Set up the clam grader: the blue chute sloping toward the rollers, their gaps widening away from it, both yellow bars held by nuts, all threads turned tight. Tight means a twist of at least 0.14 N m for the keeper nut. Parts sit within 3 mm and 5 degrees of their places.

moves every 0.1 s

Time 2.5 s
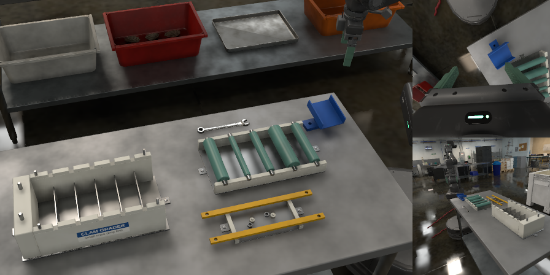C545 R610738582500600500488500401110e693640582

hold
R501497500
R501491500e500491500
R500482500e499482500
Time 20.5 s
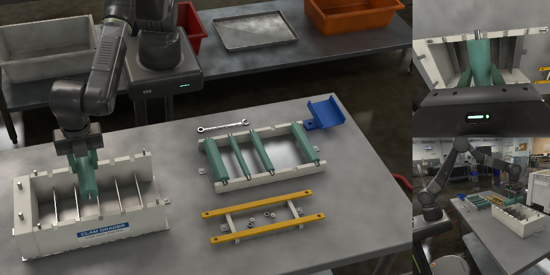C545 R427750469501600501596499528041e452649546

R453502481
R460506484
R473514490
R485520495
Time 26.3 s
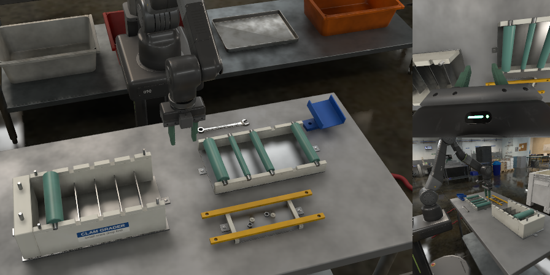C545 R487755501500600500596500528048e481633569

R547518523
R542520521
R536522518
R526521514
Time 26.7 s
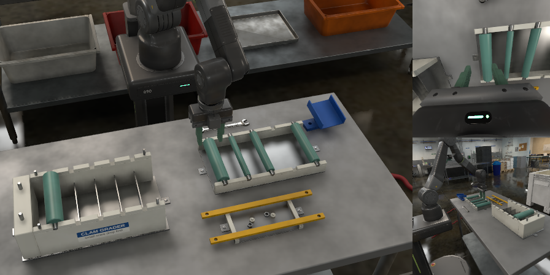C545 R507765511500600500596500528048e491635569

R515517509
R506510504
hold
hold
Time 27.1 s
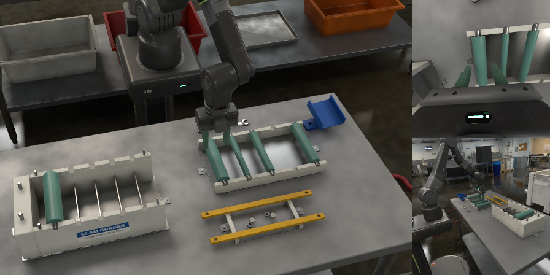C545 R510769512501600500596499528048e494638568

hold
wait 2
R499500501
R498500501
hold
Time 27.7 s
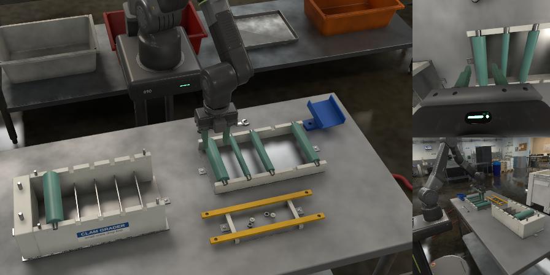C545 R510769512501600500596499528048e494638567

hold
hold
R500512501
R500524501
R499529501500500501500
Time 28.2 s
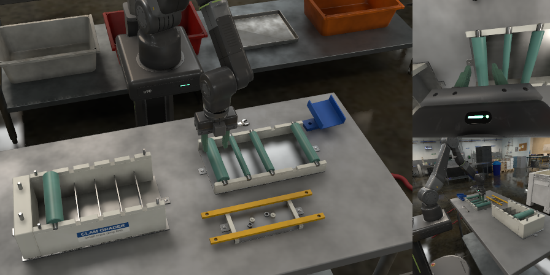C545 R510774512501600501596499528048e496640564

R499526501
R499520501
R500513501
R500506500
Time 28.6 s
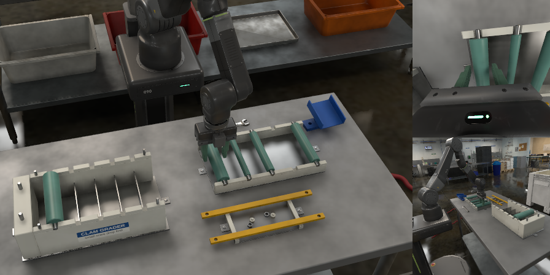C545 R510783512500600501596500528048e500645559

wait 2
R499499501
R499499501500500500460
R499500501500500500460
R499500501500500500460
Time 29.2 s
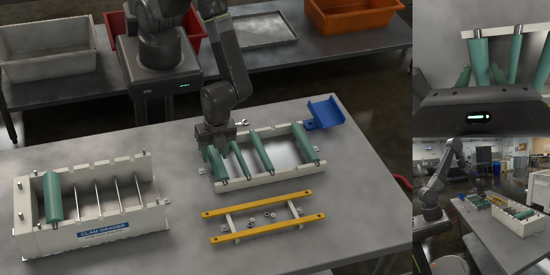C545 R510784512500600500596500528048e500646559

hold
R500499501500500500465
hold
R499498501
R499491500
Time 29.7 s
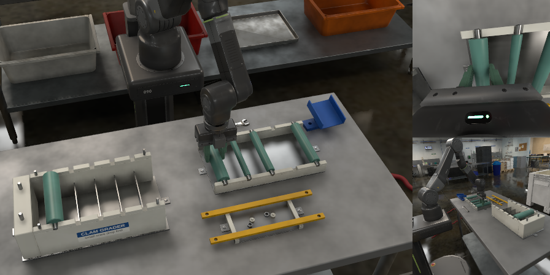C545 R510784512500600500596500528035e500646559

R498481499
R493469497
R486461494
R475460489
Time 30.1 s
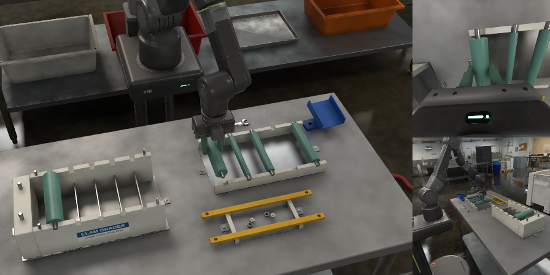C545 R507772510500600501596500528035e494640564

R466464484
R460468481
R458469480
R457471479
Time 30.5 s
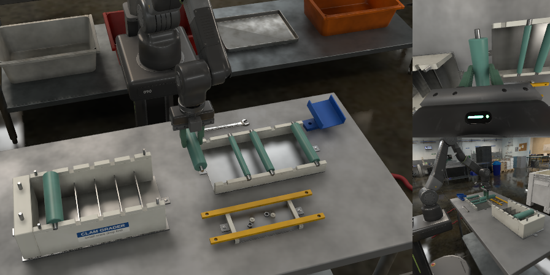C545 R491759502500600501596500528035e483634567

R457473479499500500500
R456478478
R454484478
R452492477
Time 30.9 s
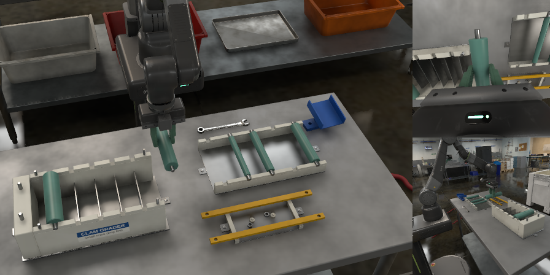C545 R472749493500600500596500528035e474634566

R451497476
R451498476
R451499477
R451499477
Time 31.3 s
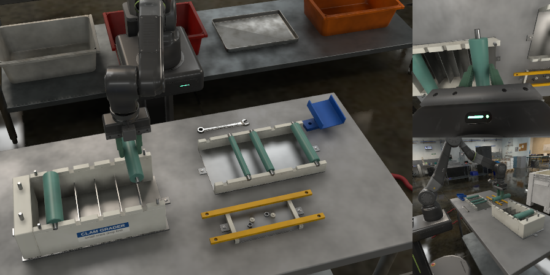C545 R451749482500600501596499528035e465639557

R452499476
R452498476500500500500
R452499477
R456503480
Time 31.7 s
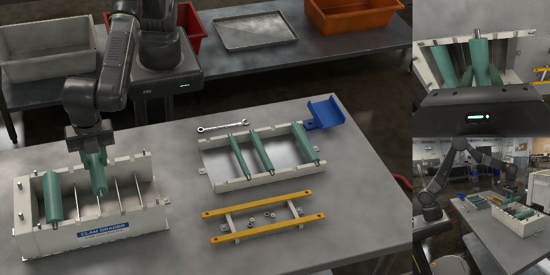C545 R430749471501600501596499528035e455646548

R463507483
R475514488
R486519493
R494518497
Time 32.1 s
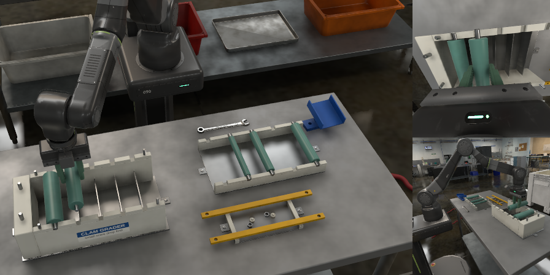C545 R419754465501600501596499528035e449654541

R498512500
R500505501
hold
hold
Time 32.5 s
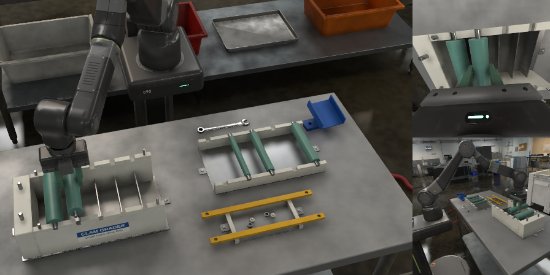C545 R418759464500600501596499528035e448656539

hold
hold
R501498502
R502498502
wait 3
R501499501
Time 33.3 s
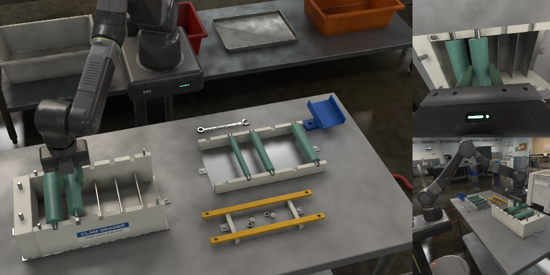C545 R418760465500600501596499528035e448656540

R501501501
R501504501
R501507501
R501508501
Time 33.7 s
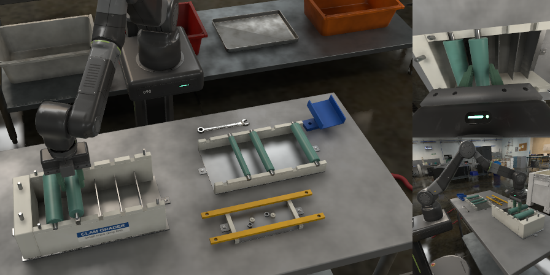C545 R418762465500600501596499528035e448657539

R501509501
R500509501
R500508501
R501504502
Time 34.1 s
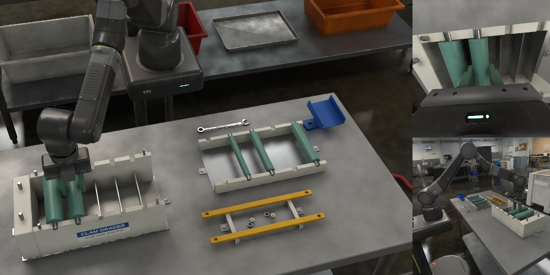C545 R418766465500600501596499528035e448659537

hold
R501498501
hold
R501499501499500500510
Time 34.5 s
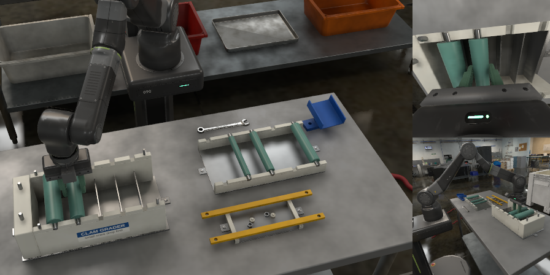C545 R418767465500600501596499528035e448659537

R501499501499500500507
hold
hold
hold
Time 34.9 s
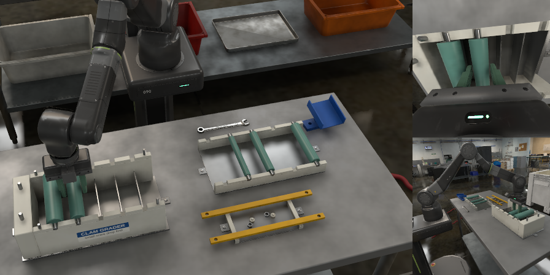C545 R418767464500600501596500528045e448659537

hold
R500497502
R500490502
R501481502
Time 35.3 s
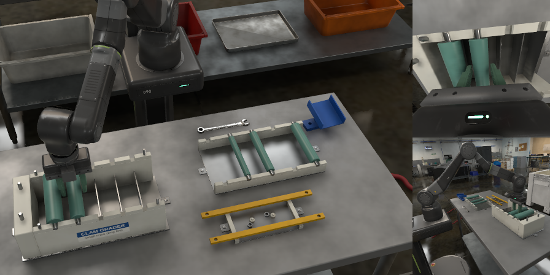C545 R418766465501600500596499528042e448658538

R505472503
R511468505
R523473510
R536483515
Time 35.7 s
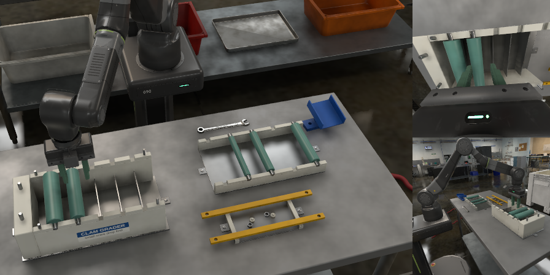C545 R421755466500600500596500528042e451651543

R549492520
R556496524
R559498525
R560499525
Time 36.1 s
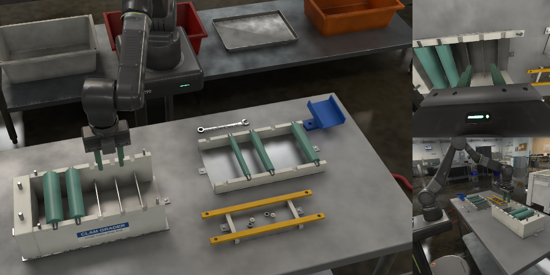C545 R445752476500600500596500528042e462643552

R560499525
R559499526
R559499525
R559500525
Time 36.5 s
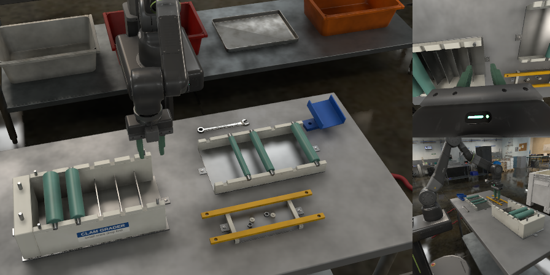C545 R470752487500600500596500528042e474637560

R559502525
R559504525
R559506525
R559507525
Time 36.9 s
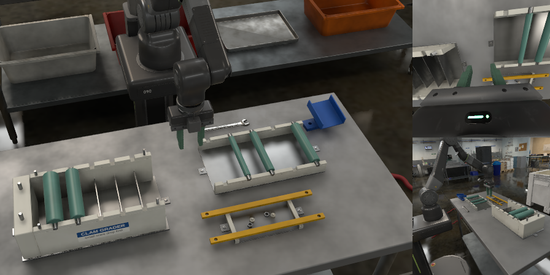C545 R493753496500600500596500528042e485635567

R559507525
R558507524
R558507524
R558507525
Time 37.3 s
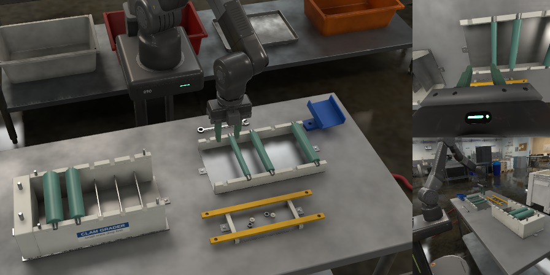C545 R521757508500600500596500528042e496636572

R558507525
R558507524
R558507524
R558507524
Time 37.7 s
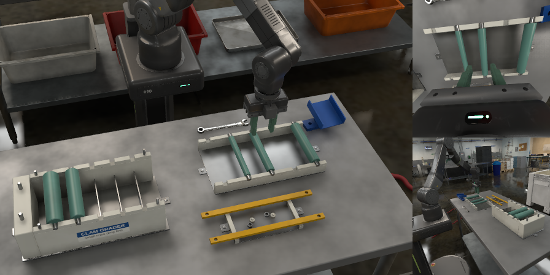C545 R546760518500600500596500528042e509639576

R558507524
R556507524
R548510521
R538512517
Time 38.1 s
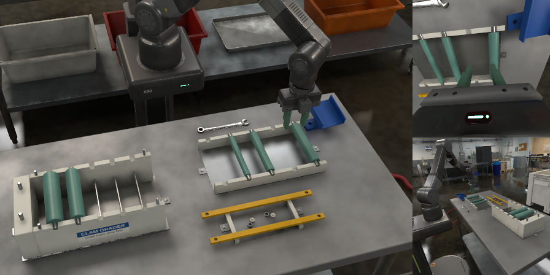C545 R569764528500600500596500528042e522645580

R525513511
R514512506
R505508503
R501502501
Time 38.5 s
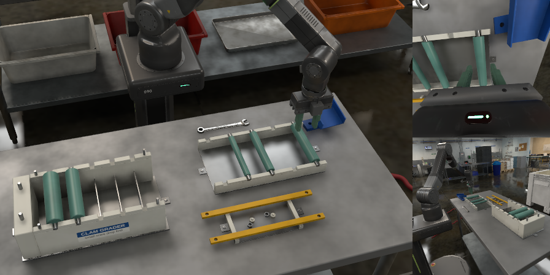C545 R577770531500600500596500528042e527650580

hold
hold
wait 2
R497499500
hold
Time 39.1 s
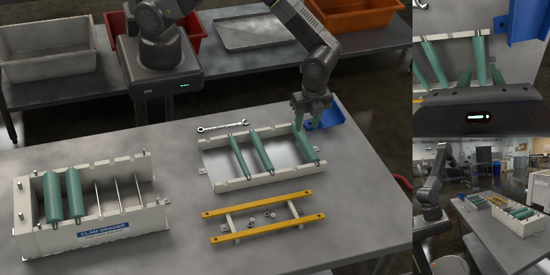C545 R577770531500600500596500528042e527650580

hold
hold
R498508501
R498517501501500500500
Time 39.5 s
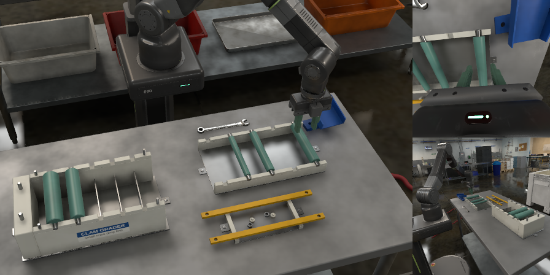C545 R577772531500600500596500528042e528650580

R499524501
R499524501
R498521501
R499516501
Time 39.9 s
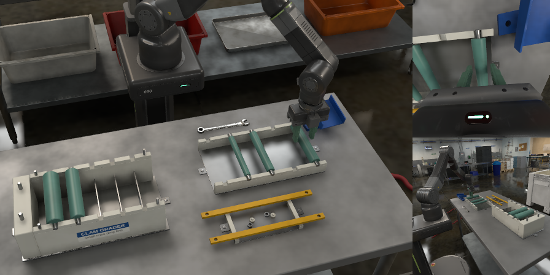C545 R577782531500600501596500528042e532655577

R499511501
R499508501
hold
hold
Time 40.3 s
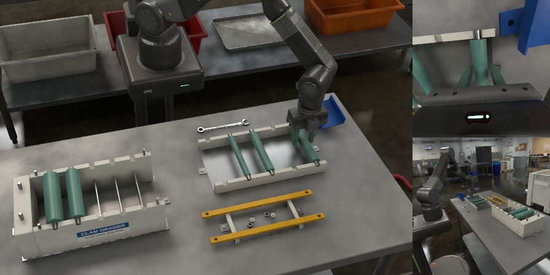C545 R577785531500600501596500528042e534657576

R499499500
hold
R499499500500500500460
R499499501500500500460
R499499501500500500460
R499499501500500500460
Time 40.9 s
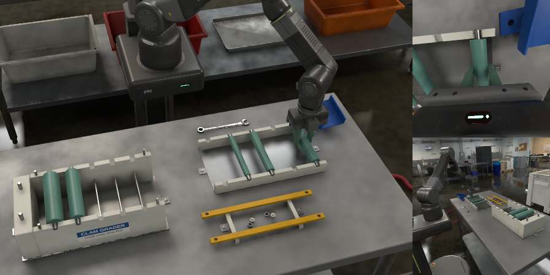C545 R577785531500600501596500528029e534658576

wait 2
R498498500
R498490500
R496481500
R490472497
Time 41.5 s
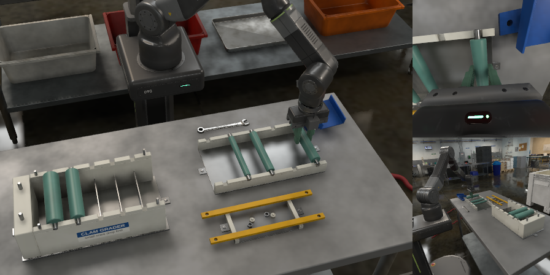C545 R576782531500600501596500528029e532655577

R483468494
R470471488
R458479483
R450484480
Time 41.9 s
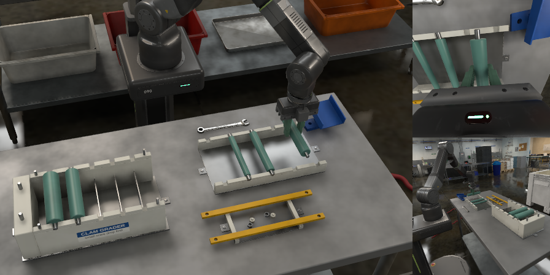C545 R565771526500600501596499528029e522647576

R449486480
R449487480
R448488479
R448487479
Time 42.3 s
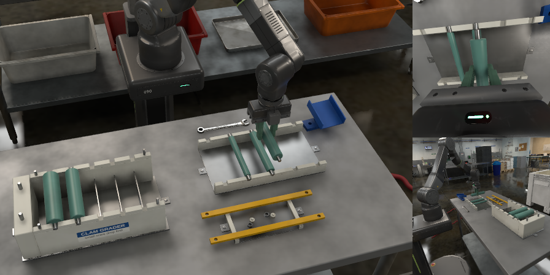C545 R543766517500600501596499528029e509641573

R448487480
R449487480499500500500
R448487480
R448487479
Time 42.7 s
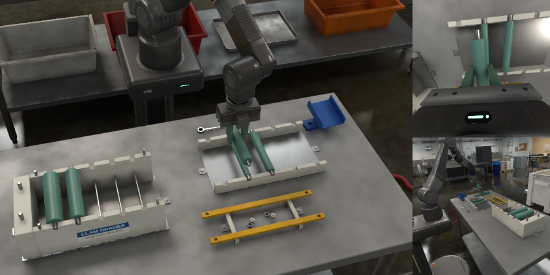C545 R521761508501600501596499528029e497637570

R448487479
R449488480
R449487480
R449487479
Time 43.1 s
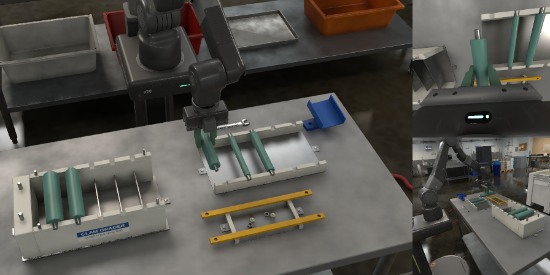C545 R500756498501600501596499528029e486636566

R449487479
R449489480
R449491480
R449494480
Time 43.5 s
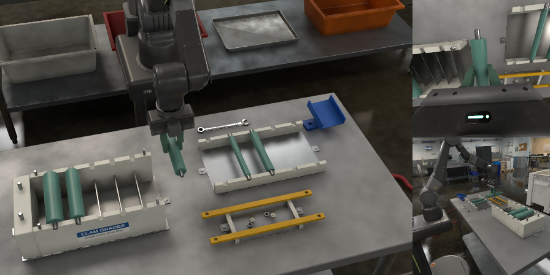C545 R481752490501600501596499528029e477636562

R448496479
R448498479
R448499479
R448499480
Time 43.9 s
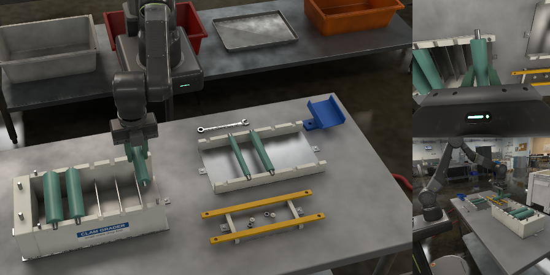C545 R456751479501600501596499528029e467640555

R449500480
R453502482
R459506484
R471514489
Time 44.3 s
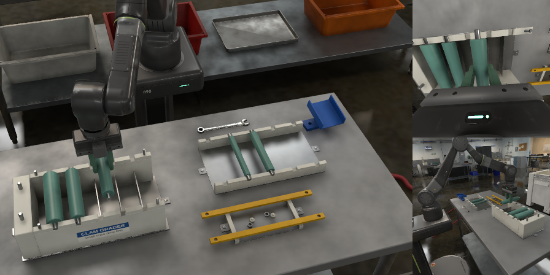C545 R436753471501600501596499528029e457647547

R484520494
R493519498
R498513500
R500506501
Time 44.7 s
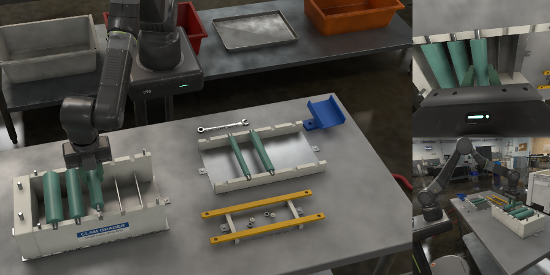C545 R431761469501600501596499528029e455651543

hold
hold
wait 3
R502498502
R503498502
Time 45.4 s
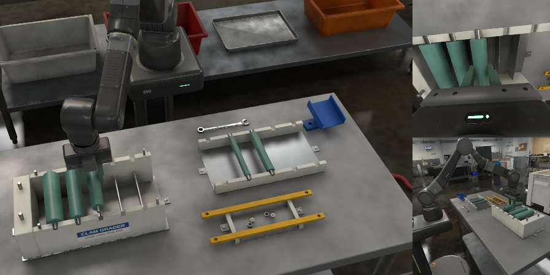C545 R431761469500600501596499528029e455652542

hold
hold
hold
R500500501
R500502501
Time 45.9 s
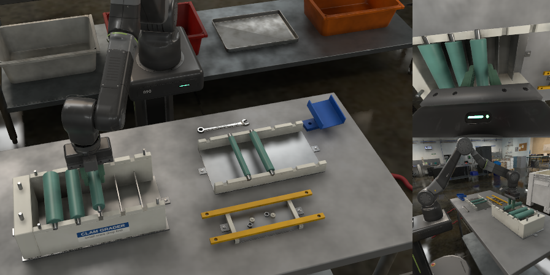C545 R431762469500600501596499528029e455652542

R500505501
R500507502
R500508502
R501508501
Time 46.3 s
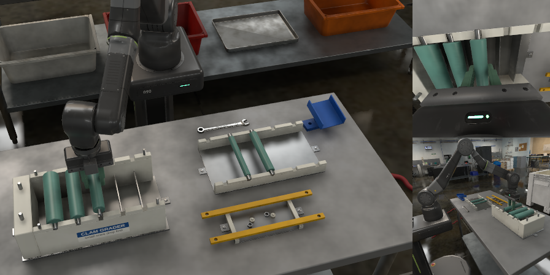C545 R431764469500600501596499528029e455653541

R501510502
R501507502
R500504502
hold
